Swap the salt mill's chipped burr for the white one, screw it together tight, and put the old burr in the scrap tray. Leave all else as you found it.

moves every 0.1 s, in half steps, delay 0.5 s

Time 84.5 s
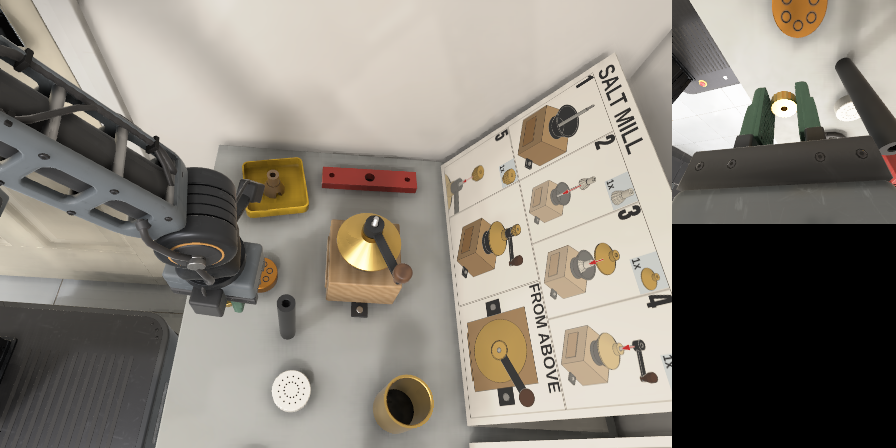C560 R479634301500600500600500506025e425518294

R552456520500420500500
R564456525500440500500
R578458530500468500500
R589462536500490500500
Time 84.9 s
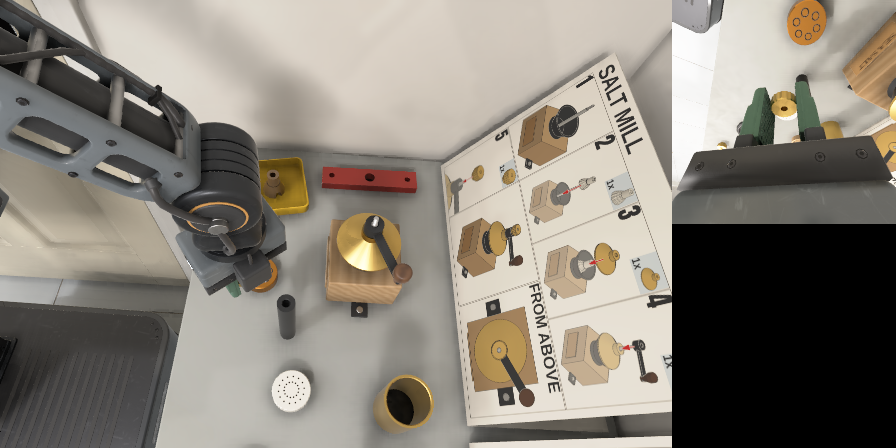C560 R486623304500600500569500572025e423516295

R596472538500498500500
R596482538
R580496532
R557508523
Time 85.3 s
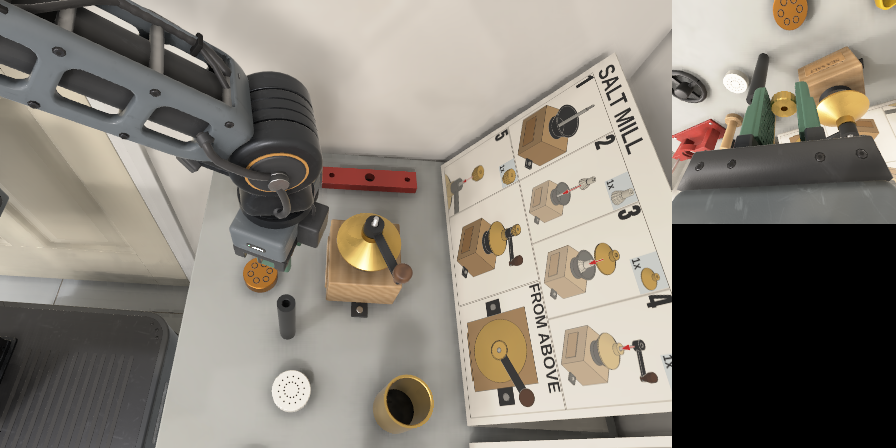C560 R500613309500600500530500595025e427521297

R530508511
R511502503
hold
hold
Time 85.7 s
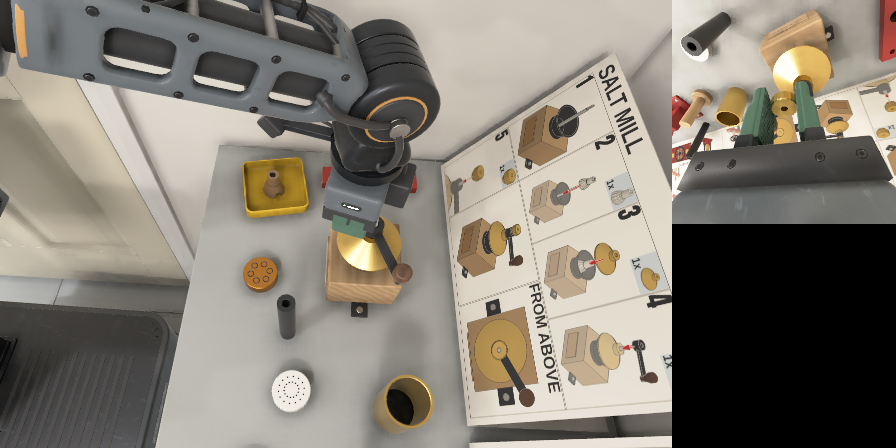C560 R519609317499600500529501596025e439539301

R500504500
R500508500
R500514498
R500516498
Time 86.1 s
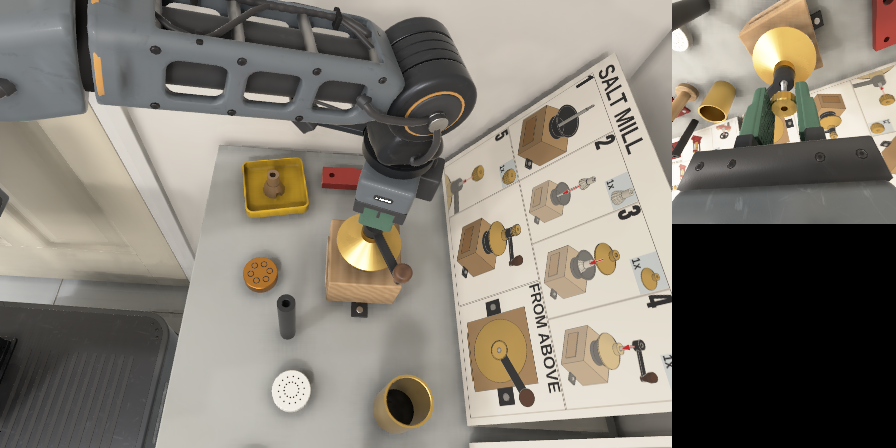C560 R523610319500600500529500596025e441546302

R500518500
R500522500
hold
hold
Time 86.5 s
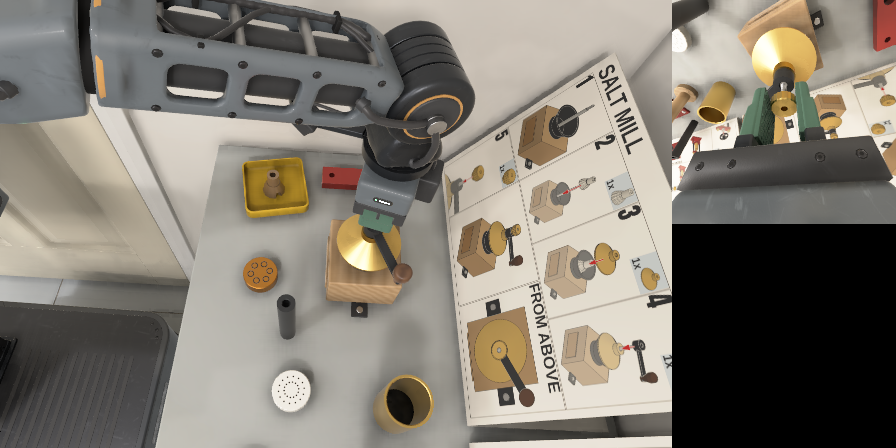C560 R523612319500600500529500596025e441546302

R502502500
hold
R502502500500508500500
R502504500500524500500
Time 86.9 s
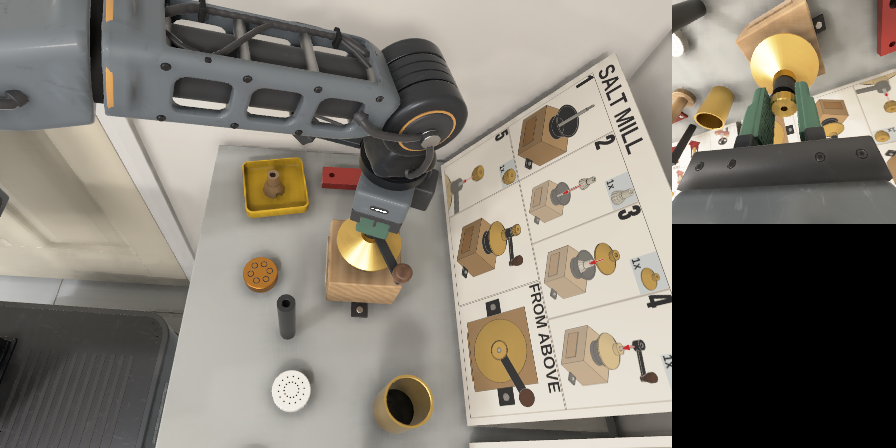C560 R523615319500600500529500596025e442547302

R502504500500540498500
R502504500500554500500
R502504500500572500500
R502504500500592500500
R501504498500604500500
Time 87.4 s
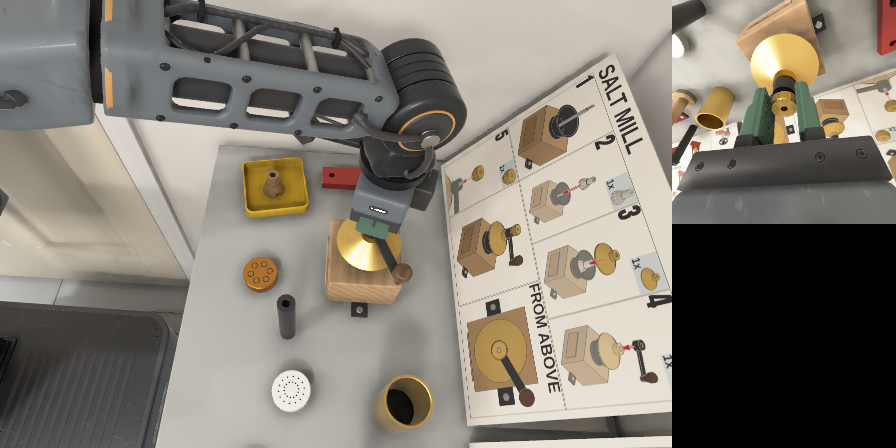C560 R523615319500600500534500594025e442547302

R501504498500606498500
R501504498500608500500
R501504498500610500500
R500504498500608500500
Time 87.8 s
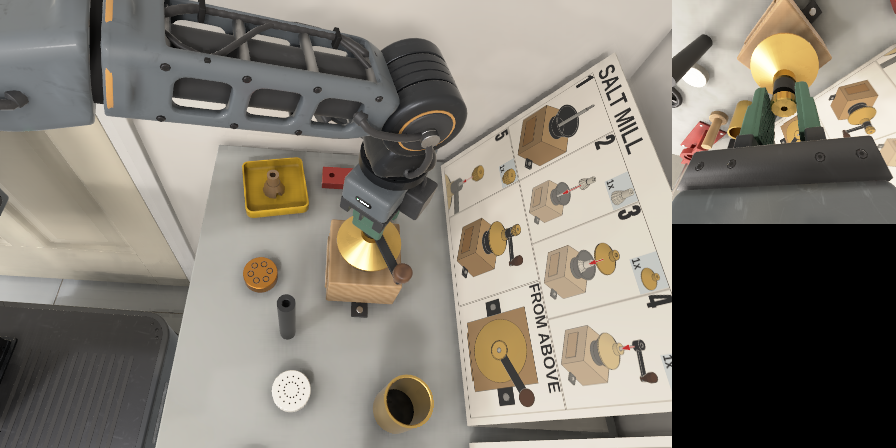C560 R523615319500600500573500568025e442548302

R500504498500608500500
R500504498500608500500
R500504498500608500500
R500504498500608500500
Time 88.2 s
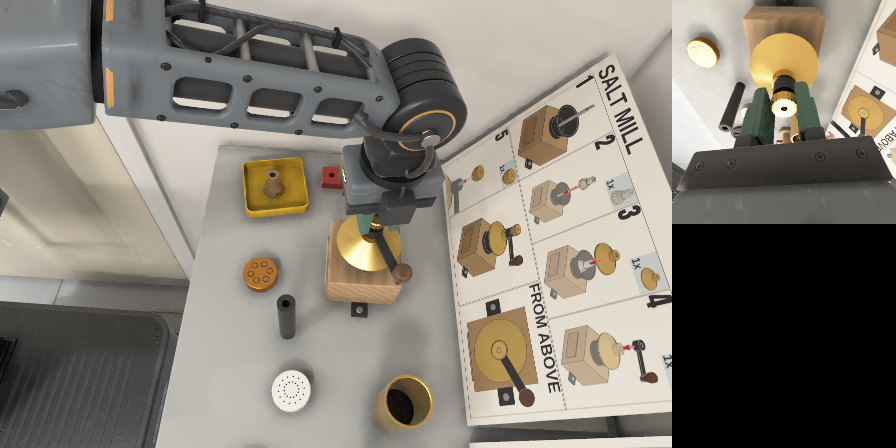C560 R523615319500600500600500495025e442548302

R498504499500608500500
R498502499500608500500
R498502499500608500500
R498502499500608500500
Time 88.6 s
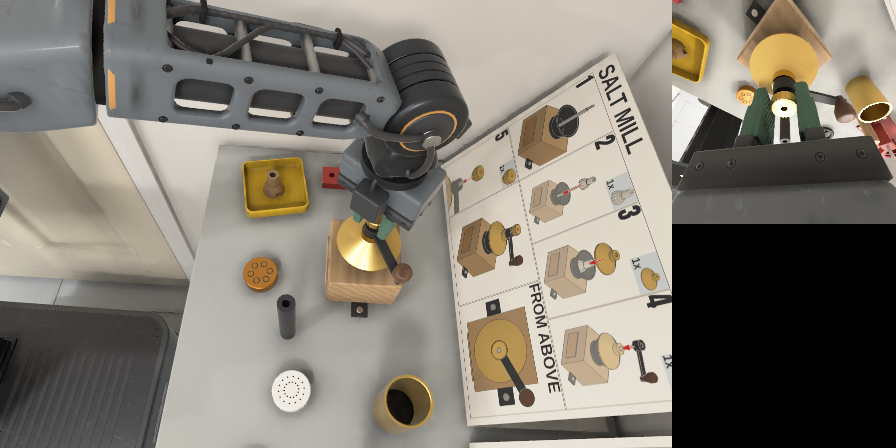C560 R523615319500600500565500424025e442548302

R498502500500608500500
R498502500500608500500
R498502500500608500500
R498502500500608500500
